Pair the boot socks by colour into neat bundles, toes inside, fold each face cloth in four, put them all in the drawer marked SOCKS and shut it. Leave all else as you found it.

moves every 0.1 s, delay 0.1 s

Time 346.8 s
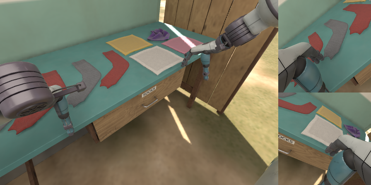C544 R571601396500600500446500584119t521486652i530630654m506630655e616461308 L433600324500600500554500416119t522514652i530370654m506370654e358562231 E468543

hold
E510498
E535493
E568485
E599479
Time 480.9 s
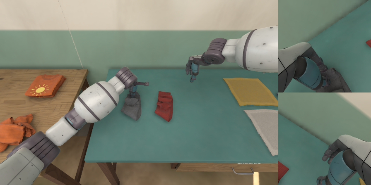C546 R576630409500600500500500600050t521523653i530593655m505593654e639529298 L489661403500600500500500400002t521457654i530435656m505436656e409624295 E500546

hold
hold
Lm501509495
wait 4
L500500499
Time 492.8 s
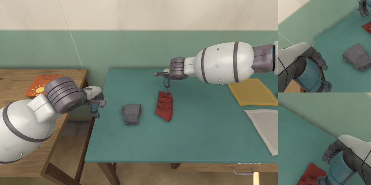C546 R541648403500600500510500599050t521523653i530593655m505593654e621540314 L453628345500600500500500400036t521470653i530414654m506414654e362614260 E500546

R500507500t500504500i500498500m500499500e497501502
R499512500t500509499i500495499m500498499e496504503
R499514500500501500500t500501500i500499500m500498500e497507502
R499517498t500503500i500496500e497511502
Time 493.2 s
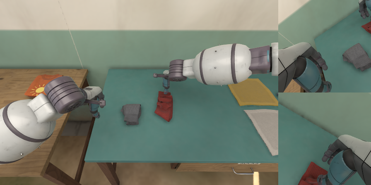C546 R540652402500600499512501599040t522529653i530589654m506591654e620542315 L453628345500600500500500400036t521470653i530414654m506414654e362614260 E500546

R499516499501501500500t500497501i500501501m500500501e497510502
R499516498i500501500m500499500e497509502
R500513499
R500508500500501500500
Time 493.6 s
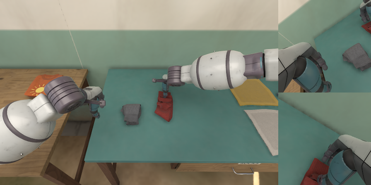C546 R540658402500600500512500599042t521527653i530589655m506589654e618545316 L453628345500600500500500400036t521470653i530414654m506414654e362614260 E500546

R500507500
hold
hold
hold
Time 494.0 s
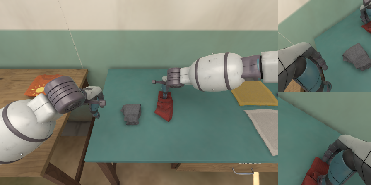C546 R540660402500600500513500599043t521526654i530589655m506589654e618547316 L453628345500600500500500400036t521470653i530414654m506414654e362614260 E500546

hold
R500501500t500500499
R500502500
hold
R500502500t500501500
R500502500
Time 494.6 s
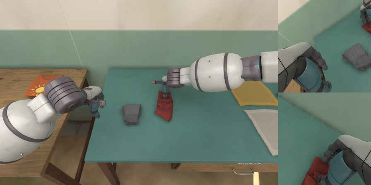C546 R540661402500600500513500599043t521526653i530589655m506589654e618547316 L453628345500600500500500400036t521470653i530414654m506414654e362614260 E500546

hold
R500502501
hold
R501503500
Rt500501501
hold
